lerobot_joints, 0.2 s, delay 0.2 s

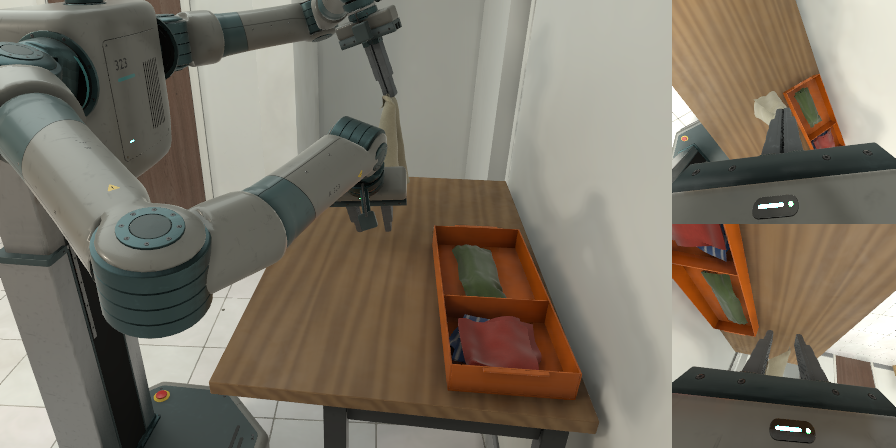R joints 72 44 -77 114 90 -57 -26, 564 -50 198, 7 64 -77, -100 1 -8, 40. L joints 92 52 -67 123 -96 103 141, 572 268 368, 36 0 -93, 89 -28 35, 2. Torso joints 773. Base. Camera 615 -899 625, -12 88 -45, 99 14 -1
{"right_j1.pos": 71.9, "right_j2.pos": 44.0, "right_j3.pos": -76.8, "right_j4.pos": 114.1, "right_j5.pos": 90.2, "right_j6.pos": -57.2, "right_j7.pos": -26.4, "right_grip.pos": 32, "left_j1.pos": 91.9, "left_j2.pos": 52.3, "left_j3.pos": -67.2, "left_j4.pos": 123.3, "left_j5.pos": -96.2, "left_j6.pos": 102.5, "left_j7.pos": 141.4, "left_grip.pos": 2, "t1.pos": 773.5, "forward.pos": 0.0, "left.pos": 0.0, "turn_left.pos": 0.0}

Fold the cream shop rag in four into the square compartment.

{"right_j1.pos": 71.8, "right_j2.pos": 44.0, "right_j3.pos": -76.8, "right_j4.pos": 114.1, "right_j5.pos": 90.1, "right_j6.pos": -57.2, "right_j7.pos": -26.4, "right_grip.pos": 32, "left_j1.pos": 96.9, "left_j2.pos": 48.8, "left_j3.pos": -70.3, "left_j4.pos": 126.6, "left_j5.pos": -93.1, "left_j6.pos": 102.7, "left_j7.pos": 157.8, "left_grip.pos": 0, "t1.pos": 773.3, "forward.pos": -0.2, "left.pos": -0.1, "turn_left.pos": 0.0}
